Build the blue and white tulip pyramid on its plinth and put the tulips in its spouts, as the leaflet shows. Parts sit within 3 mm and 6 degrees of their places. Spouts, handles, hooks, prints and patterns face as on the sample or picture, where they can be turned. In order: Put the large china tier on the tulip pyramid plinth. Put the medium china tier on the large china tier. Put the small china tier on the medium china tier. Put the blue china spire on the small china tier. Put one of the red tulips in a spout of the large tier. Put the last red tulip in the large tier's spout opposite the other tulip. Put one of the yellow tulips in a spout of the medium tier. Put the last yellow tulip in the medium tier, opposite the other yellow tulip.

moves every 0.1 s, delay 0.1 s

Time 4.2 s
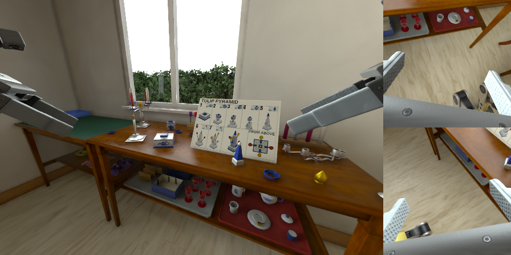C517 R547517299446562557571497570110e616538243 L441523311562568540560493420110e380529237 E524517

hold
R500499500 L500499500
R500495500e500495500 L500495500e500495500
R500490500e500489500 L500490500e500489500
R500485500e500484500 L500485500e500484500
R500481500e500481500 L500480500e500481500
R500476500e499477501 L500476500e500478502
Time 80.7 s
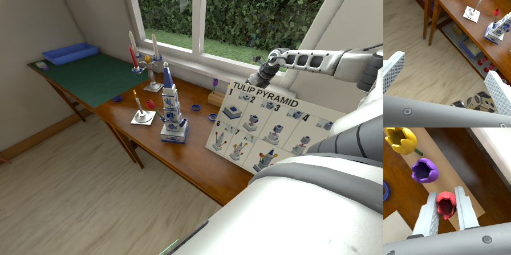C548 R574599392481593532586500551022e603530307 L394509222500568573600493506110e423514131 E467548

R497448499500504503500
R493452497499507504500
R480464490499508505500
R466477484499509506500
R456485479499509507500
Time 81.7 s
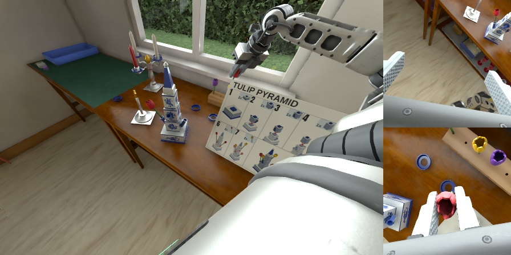C548 R544568378474590536595517527022e605529304 L394509222500568573600493506110e423514131 E467548

R449490475499510507500e487486512
R449491474499510507500
R452498471498511507500
R457507467498512508500
R468520465498512509500
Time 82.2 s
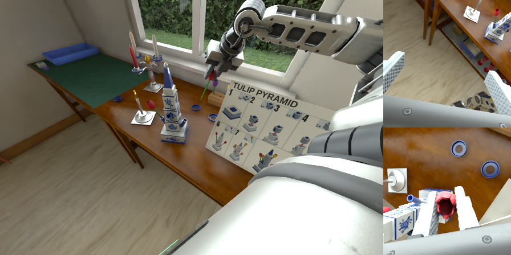C548 R517564364470587539595529509022e598523311 L394510222500568573600493506110e423514131 E467548

R480528465498511509500
R491527473499509506500
R497520483499506504500
R499510493
R501503498
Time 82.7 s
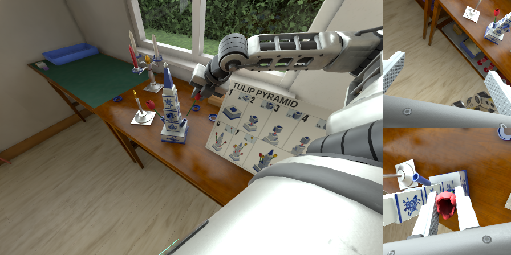C548 R507576349466584543591540492022e597525313 L394509222500568573600493506110e423514131 E467548

hold
R500500500
R499501500
R497506501
R495512501
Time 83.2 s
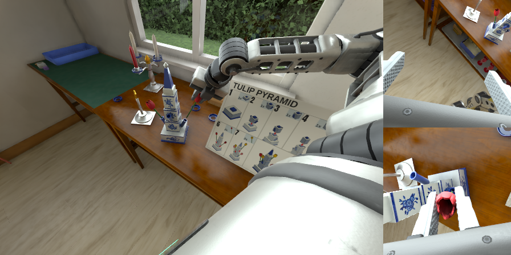C548 R507577348466584543591541491022e597525313 L394510222500568573600493506110e423514131 E467548

R493516501e490498507
R493518501e491497507
R492518501
R492518501
R493516501
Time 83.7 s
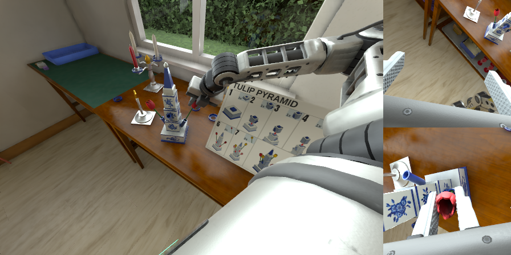C548 R504585349466584543591541491022e592525316 L394509222500568573600493506110e423514131 E467548

R494513501
R497508500
R499503500
hold
hold
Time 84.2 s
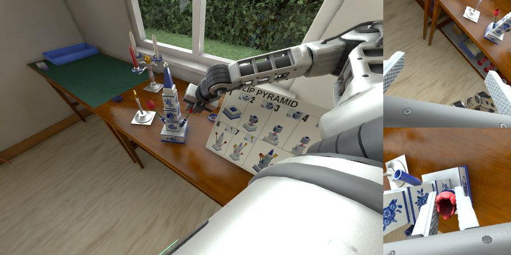C548 R501591349466584543591541491022e589526319 L394509222500568573600493506110e423514131 E467548

R500500500500500499523
hold
R500500500500500500500
hold
R500500500
